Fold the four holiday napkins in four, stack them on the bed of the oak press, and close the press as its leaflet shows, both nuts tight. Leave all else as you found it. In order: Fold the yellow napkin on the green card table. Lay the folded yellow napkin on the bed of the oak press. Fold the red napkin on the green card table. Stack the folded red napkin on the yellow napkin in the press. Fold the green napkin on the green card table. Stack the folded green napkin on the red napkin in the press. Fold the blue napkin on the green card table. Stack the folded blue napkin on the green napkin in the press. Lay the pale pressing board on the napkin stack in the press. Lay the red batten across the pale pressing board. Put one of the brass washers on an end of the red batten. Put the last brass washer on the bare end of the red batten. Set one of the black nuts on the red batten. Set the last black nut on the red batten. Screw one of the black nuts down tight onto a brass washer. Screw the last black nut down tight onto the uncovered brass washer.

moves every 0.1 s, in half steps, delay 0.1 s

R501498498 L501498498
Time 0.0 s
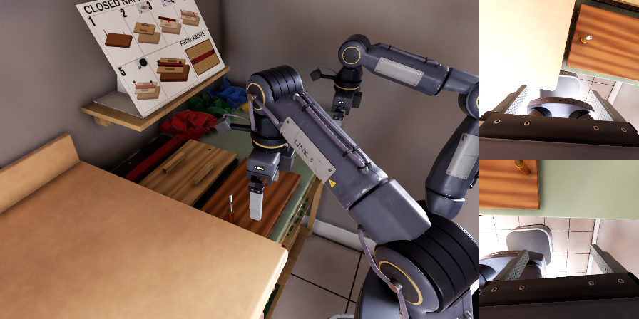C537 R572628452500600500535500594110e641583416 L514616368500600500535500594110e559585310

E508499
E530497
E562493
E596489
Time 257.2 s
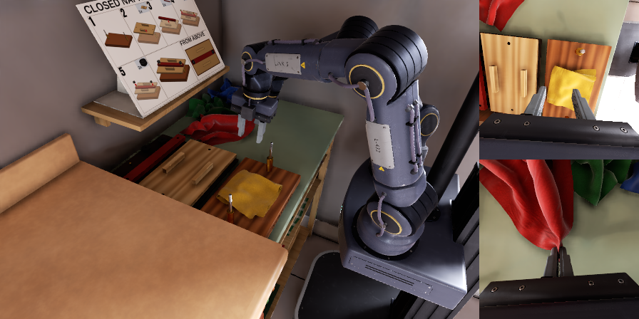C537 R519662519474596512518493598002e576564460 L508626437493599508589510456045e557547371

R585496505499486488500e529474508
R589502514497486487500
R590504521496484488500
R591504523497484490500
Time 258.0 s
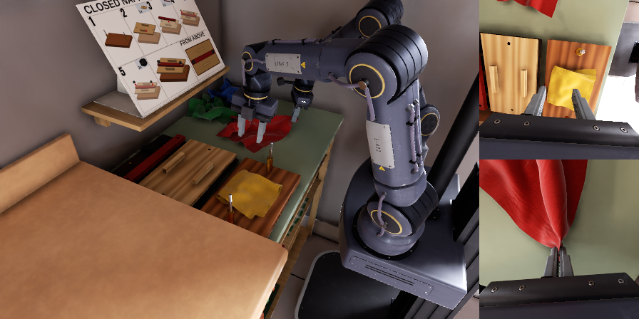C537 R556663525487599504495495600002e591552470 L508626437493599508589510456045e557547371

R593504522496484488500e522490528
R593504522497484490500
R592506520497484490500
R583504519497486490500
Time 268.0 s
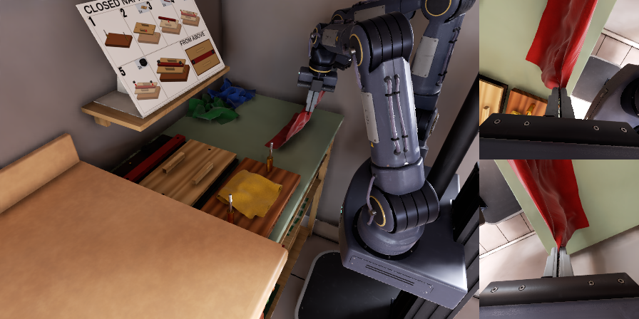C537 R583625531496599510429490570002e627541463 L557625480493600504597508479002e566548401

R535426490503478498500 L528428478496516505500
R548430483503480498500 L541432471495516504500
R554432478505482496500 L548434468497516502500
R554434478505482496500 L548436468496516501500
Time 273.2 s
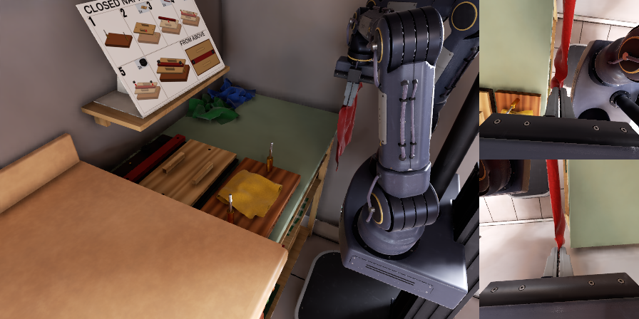C537 R609616519504600507411500545002e633543442 L582616467500600500590500456002e572544391

R505576504499500493500 L498578491494500495500
R502574506501500494500 L495576494494500495500
R487560513502502496500 L480564503
R468546520502502496500 L463550511496500498500
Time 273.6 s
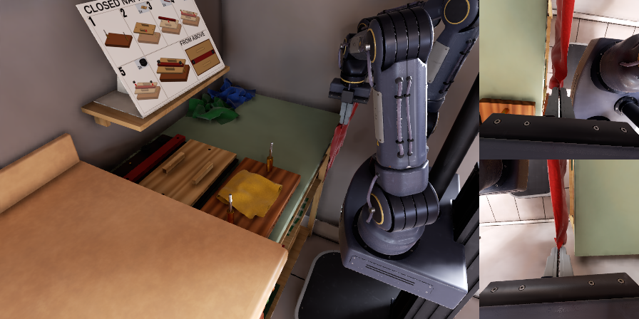C537 R609633519508600505411505544002e631541450 L582632467504600497590495456002e570545396

R458538525 L454542513
R457538526502500499500 L451542515497500500500
R460536526502500499500 L453540514497500500500
R458536527 L453540514496500498500
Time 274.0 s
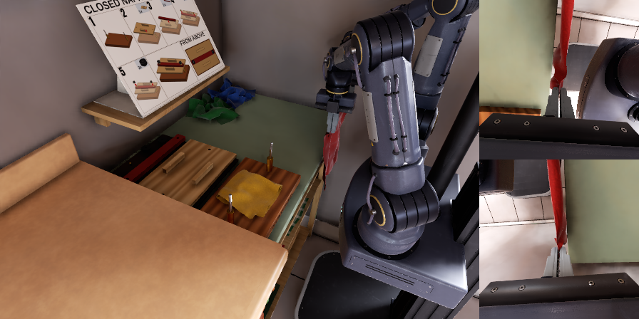C537 R601642523510599504411507545002e630540465 L574642471506600497590493456002e566549403

R458536527503500498500 L453542514
R456534529 L451540515
R450526531 L445530517
R443520534 L435522520
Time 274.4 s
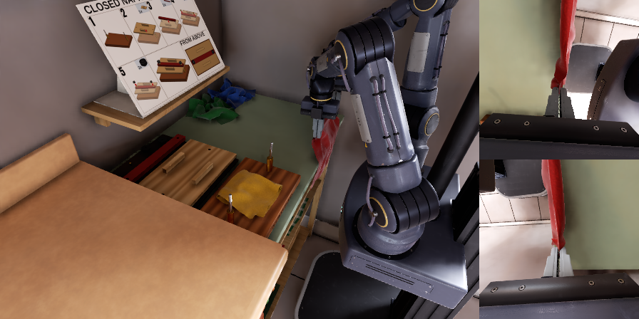C537 R592650528512599504411509545002e622542477 L565650476507600496590492456002e560553409

R439516535 L432518523
R437516536 L430518524
R438516538502500503500 L430518524
R440514537 L432518523498500504500
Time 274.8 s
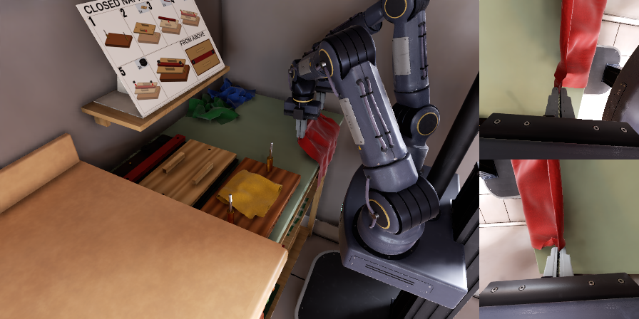C537 R579654534512599504411509545002e607546481 L552653482507600496590492456002e555559415

R440514537 L430518524
R440514537e438536515 L432518523
R440516537e439540517 L430518524
R440516537504500502500e446540519 L432518523498500504500
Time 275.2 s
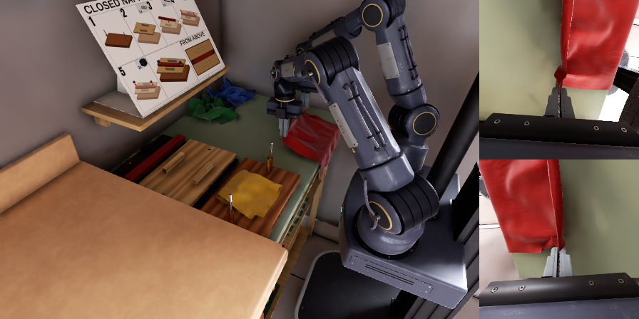C537 R565657541510599504411508545002e595553485 L538657489506600497590493456002e549566420

R441514538e450540521 L432518523
R441514538 L430518521
R441514538 L430518521
R443516537 L432518523498500504500
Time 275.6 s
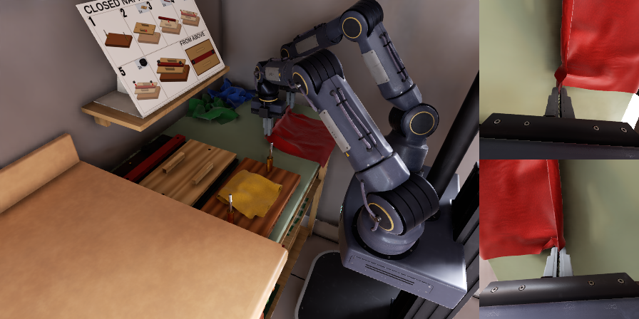C537 R552660547509600504411506544002e585561489 L525660495506600497590494456002e545575426

R456516531504502502500 L444518516
R467516526 L456518509498500504500
R474514522504500502500 L464518505
R474516522 L464520505498500504500
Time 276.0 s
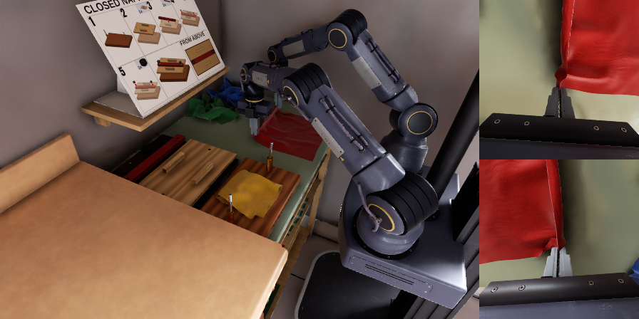C537 R541664553508600504411505545002e578569494 L514663500505600498590495456002e541585431

R474518522504500502500 L462520507498500504500
R476516521 L464518505498500504500
R477514523506502501500 L462518504498500504500
R479514522e477534510 L467518503
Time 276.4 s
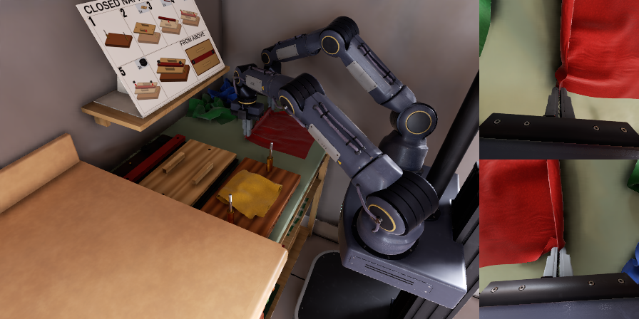C537 R534667556507600505410504544002e574574497 L508667504503600498590496456002e540593435

R489510516e485526507 L476512498
R500504510503500500500e494514505
Re497506502
hold
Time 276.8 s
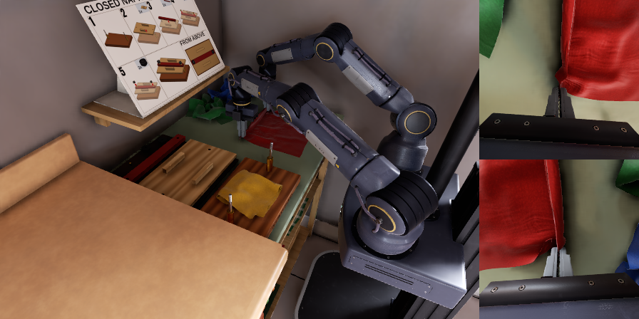C537 R531669558506600506411503545002e572578498 L503669506503600499590497456002e539600438

hold
R508502507504502499512 L494506489498500504512
R508504507504502499520 L495508491498500504521
hold
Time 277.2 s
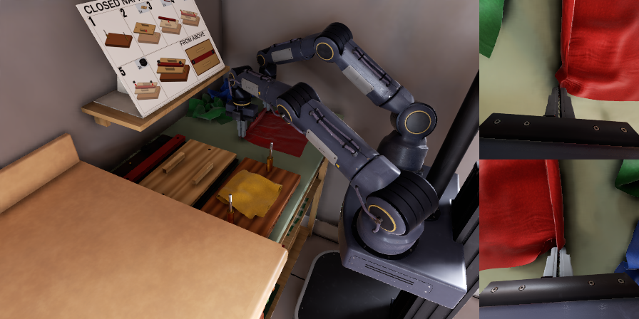C537 R531669558506600506411502545002e572578498 L503669506502600499590498456002e539599438

R506502508502500499500 L494504489
hold
hold
hold
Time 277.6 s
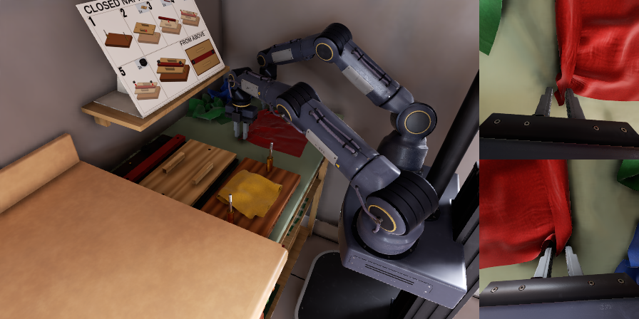C537 R531670559506600507411502545022e572579498 L502670505501600498590498456023e539599437

R500498497500500500509 L503500498500500500508
L502500499
R500500497500500500509 L502500499500500500509
L500498497
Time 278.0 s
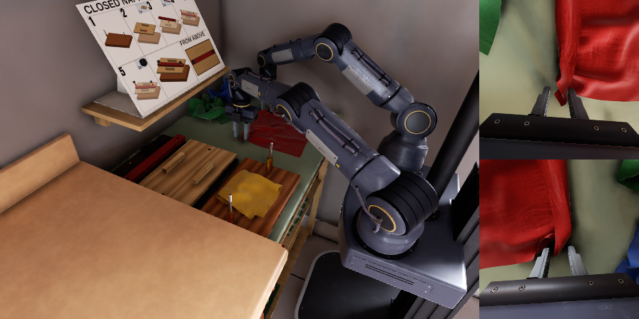C537 R531670559506600507411502545031e572579498 L503670505501600498590498456031e539600438

R499498498 L500498497
L499498498
R499492498 L499494498
R502474499501500502500 L499474496501500502500
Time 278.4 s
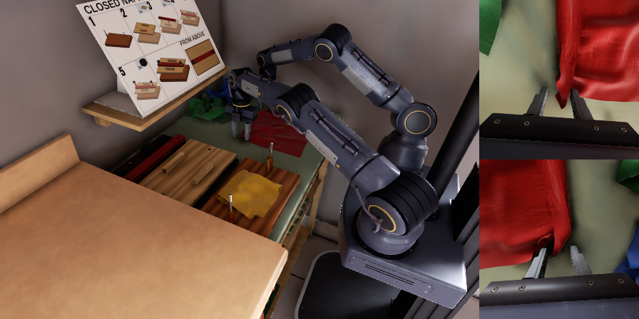C537 R531670559506600507411502545040e571579499 L502671505501600497590498456040e539600438

R504454499500500503500 L502454493
R506444498500500503500 L504444492502500503500
R510444497500500503500 L508446491
R531460491500500503500 L528460481
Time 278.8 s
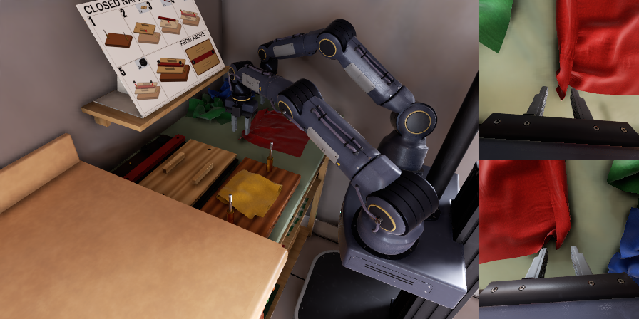C537 R531663560505600507411501545040e574575498 L502663504500600498590500456040e540596436

R553474484 L551474471
R565480480e534456479 L563480464
R567482479500500500503e534458479 L565482463500500500503
R564482478e537460482 L563484464
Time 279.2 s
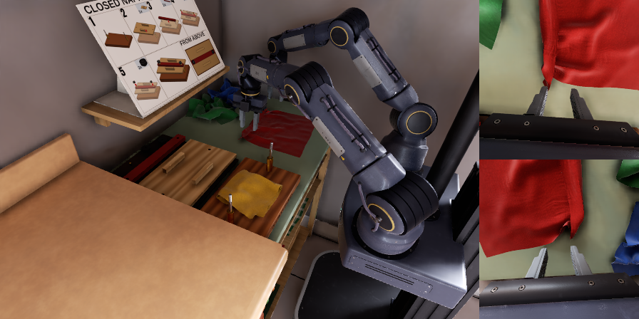C537 R541656557503600507411500545040e581566495 L511657499499600499590500456040e543581430

R562484479e539464485 L557484466
R542488485 L537488476
hold
hold
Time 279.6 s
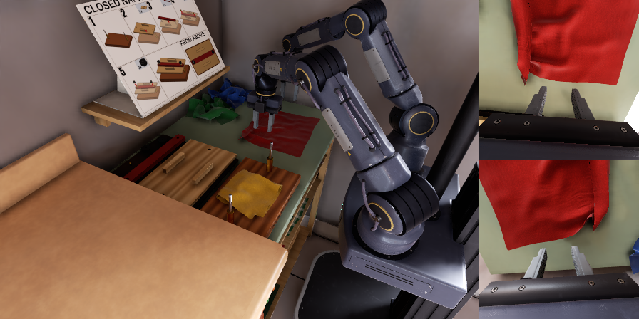C537 R552654554503600506411500545043e589559492 L522654493499600499590500456043e547571423

hold
hold
hold
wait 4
R495518496500494500500 L501518502501502502500
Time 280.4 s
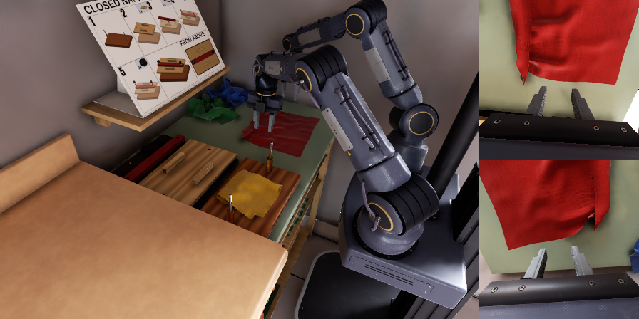C537 R552654554503600506411500545043e589559491 L522654493499600499590500456043e546571423

R492538496498488501500 L501538504503504500500
R490548497498486501500 L498550504
R490548497498488501500 L498548504502502499500
R489548496497488500500 L501548504502504499500
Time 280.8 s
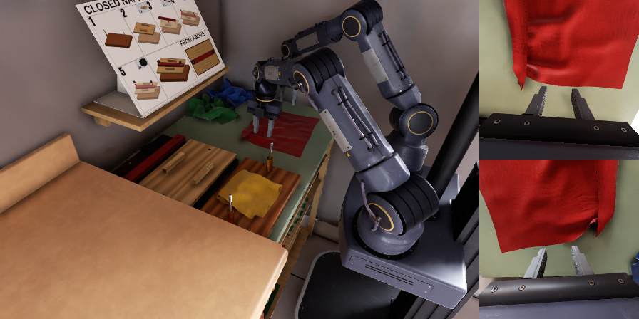C537 R551660554503600506408500539043e587561494 L522660494499600499589500455043e545573425

R490544497497488500500 L501544504
R496532498500492500500 L501532502
R499518498501496502500 L499518498
R502510496 L500512497
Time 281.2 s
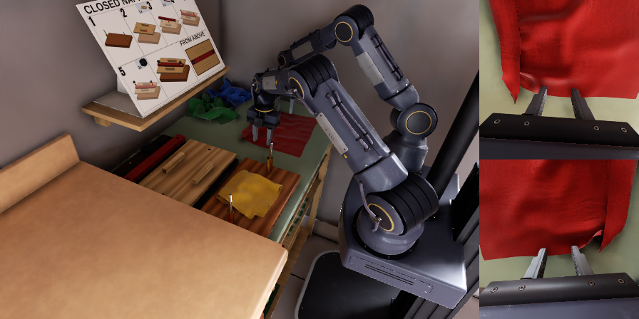C537 R549670553503600504405501531043e583566497 L522670496500600500588500453043e544578428

R500510497 L500510497
L500506497
L500502497
hold
